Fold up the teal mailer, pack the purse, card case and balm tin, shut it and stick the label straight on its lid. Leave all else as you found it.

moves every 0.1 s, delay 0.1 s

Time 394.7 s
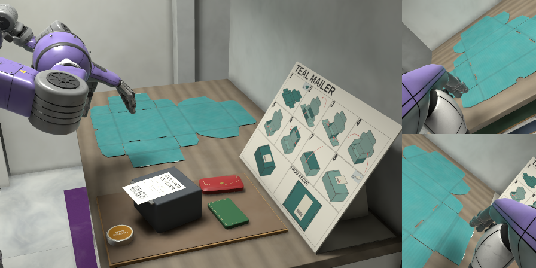C526 R437623530500600500594500534096t515488623i521606624m504606625r487607622e432585448 L383627599500600500406500466096t515512623i521394624m504394625r487393622e296618588

hold
R500504500e497513501 L500504500e498500503
R499512500500500501500e492537503 L499513500499500501500e491496511
R499521500e488554506 L497526500499500503500e490504511
R499525500e486559507 L496536499498500504500e494515503
R500526500e484558508 L495540498498500504500e495521497
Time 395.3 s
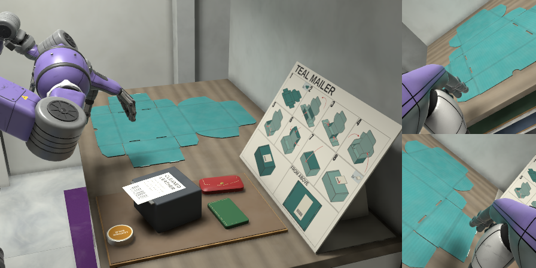C526 R437629530499600500594501534096t515488623i521606624m504606625r487607622e428599449 L382634599497600499406497466096t515512623i521394624m504394625r487393622e293618590

R501523500e485551509 L495536498499500504500e496521497
R500518500e488542509 L497527498499500503500e499519500
R500517500e487542511 L497525498499500503500e500518501
R501512500500500499500e487540514 L498518499e501517503
R501504500e487528513 L499507500
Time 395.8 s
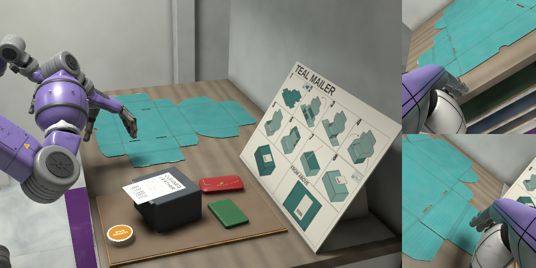C526 R437641530499600500594501534096t515488623i521606624m504606625r487607622e421626454 L379653598490599496407489466096t515512623i521394624m504394625r487393622e292629590

Re491512508
hold
hold
hold
hold
B499503499
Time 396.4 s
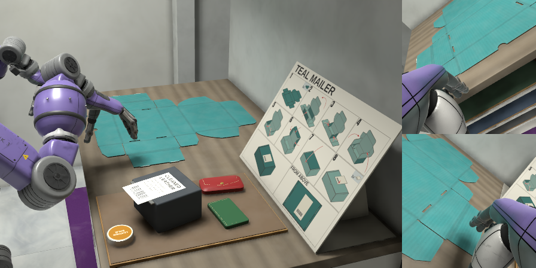C526 R438642530500600500594500534096t515488623i521606624m504606625r487607622e417634457 L379654598490599496407489466096t515512623i521394624m504394625r487393622e292632590

B497508498
R499500501 B496513498
B494519497
B493523496
B491527494
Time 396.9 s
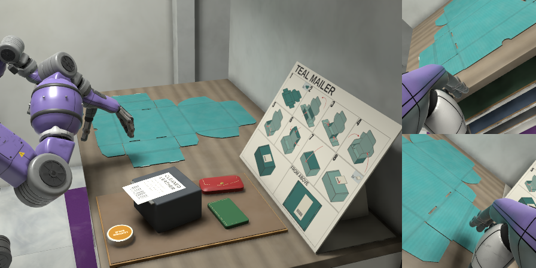C526 R434642533500600500594500534096t515488623i521606624m504606625r487607622e413634461 L376654602490599497406489466096t515512623i521394624m504394625r487393622e289632595

B490531494
B489534494
B489535493
B489535493
B489535493
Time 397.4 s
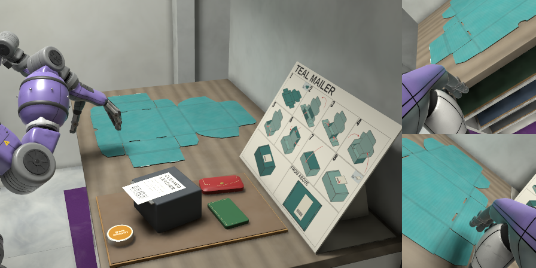C526 R424642545500600500595500531096t515488623i521606624m504606625r487607622e401634474 L368654616490599497406489469096t515512623i521394624m504394625r487393622e280632610

B489535493
B490532494
B490530494
B491527495
B492524495
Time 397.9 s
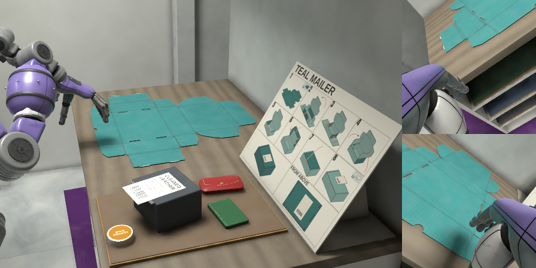C526 R414642558500600500596500529096t515488623i521606624m504606625r487607622e389634487 L359654630490599497405489471096t515512623i521394624m504394625r487393622e272632627

B494519496
B496513497
B498508499
hold
hold
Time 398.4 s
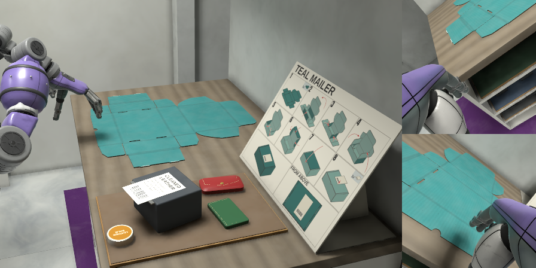C526 R408642565500600500596500528096t515488623i521606624m504606625r487607622e383634494 L355654637490599497404489472096t515512623i521394624m504394625r487393622e267632635

hold
hold
hold
R520501498501498497500t500503501i500497501m500497500r500497500 L521499502500501497500t500497501i500503501m500503500r500503500
R541503495502496495500t500508501i500492501m500491500r500491500 L542497504501503494500t500492501i500508501m500509500r500509500
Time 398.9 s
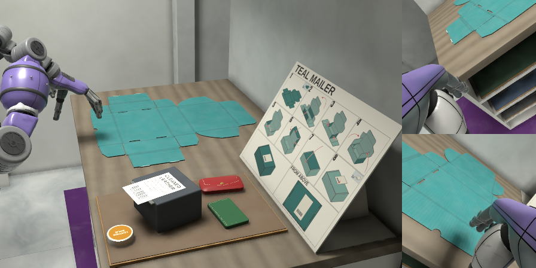C526 R408642565500600500596500528096t515488623i521606624m504606625r487607622e383634494 L355654637490599497405489472096t515512623i521394624m504394625r487393622e267632635

R550504493503496494500t500512501i500489501m500488500r500488500 L551496505502504493500t500488501i500511501m500512500r500512500
R549503493504496493500t500512500i500488500m500488500r500488500 L550497505501503493500t500488500i500512500m500512500r500512500
R547502494504496493500t500511500i500489500m500488500r500489500 L549497505501503493500t500489500i500511500m500512500r500511500
R548502494503496493500t500509501i500495500m500497500r500494500e506490485 L550496505501503493500t500491501i500505501m500503500r500506500e540507503
R549503493503496493500t500503500i500499500m500499500r500499500 L550496505501503492500t500497500i500501500m500501500r500501500e539508499
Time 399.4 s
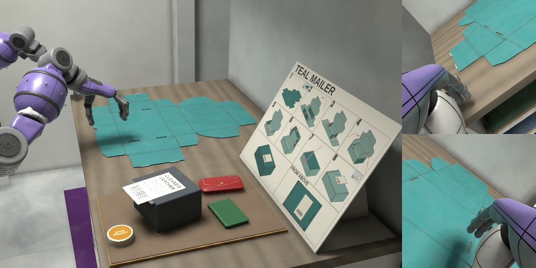C526 R433643562510599505593489535071t515503624i521589626m504590625r488590622e385630485 L381653640501600499403501478071t515497624i521411626m504410625r488409622e288634643

R549503493504496493500t500504500i500499500m500499500r500498500 L550497504501504492500t500496500i500501500m500501500r500502500e538506498
R549503493504496493500t501517499i500490500m500493500 L550497504501504492500t501483498i500510499m500507499
R548503493503496493500t500500499i500499500m500498500 L549497505502503492500t500501500i500500499m500502500
R549503493503496493500t500495500i500501500m500499500 L550497505502503492500t500505500i500499500m500501500
R548503493504495493500m500501500 L549497504501503493500t499509500
